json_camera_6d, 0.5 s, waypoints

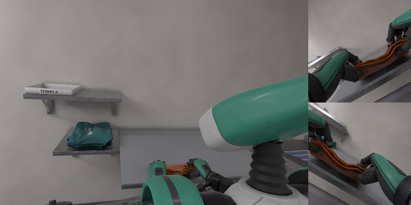R 174 344 852, -41 49 77, -15 -87 47, 6, tips 18 37 124, 24 58 126, 5 59 125, -13 53 122, -28 53 109. L 32 336 813, -1 48 87, 1 87 -48, 5, tips 18 -39 123, 24 -59 126, 4 -60 125, -13 -53 122, -27 -54 109. Base. Camera 1354, 9 -98 -19
{"right": {"position": [0.174, 0.344, 0.852], "rotation": [-0.899, -0.079, -0.431, -0.151, -0.868, 0.473], "gripper": 0.006, "thumb": [0.018, 0.037, 0.124], "index": [0.024, 0.058, 0.126], "middle": [0.005, 0.059, 0.125], "ring": [-0.013, 0.053, 0.122], "little": [-0.028, 0.053, 0.109]}, "left": {"position": [0.032, 0.336, 0.813], "rotation": [1.000, 0.001, 0.016, 0.007, 0.875, -0.484], "gripper": 0.005, "thumb": [0.018, -0.039, 0.123], "index": [0.024, -0.059, 0.126], "middle": [0.004, -0.060, 0.125], "ring": [-0.013, -0.053, 0.122], "little": [-0.027, -0.054, 0.109]}, "base": [0.000, 0.000, 0.000]}

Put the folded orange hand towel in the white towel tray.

{"right": {"position": [0.176, 0.183, 0.873], "rotation": [-0.895, -0.078, -0.440, -0.157, -0.868, 0.472], "gripper": 0.000, "thumb": [0.019, 0.069, 0.108], "index": [0.020, 0.039, 0.117], "middle": [0.005, 0.048, 0.120], "ring": [-0.012, 0.052, 0.122], "little": [-0.028, 0.054, 0.109]}, "left": {"position": [0.034, 0.176, 0.834], "rotation": [1.000, 0.009, 0.017, 0.001, 0.874, -0.485], "gripper": 0.000, "thumb": [0.019, -0.068, 0.109], "index": [0.020, -0.039, 0.117], "middle": [0.005, -0.050, 0.121], "ring": [-0.013, -0.052, 0.121], "little": [-0.027, -0.054, 0.109]}, "base": [0.000, 0.000, 0.000]}
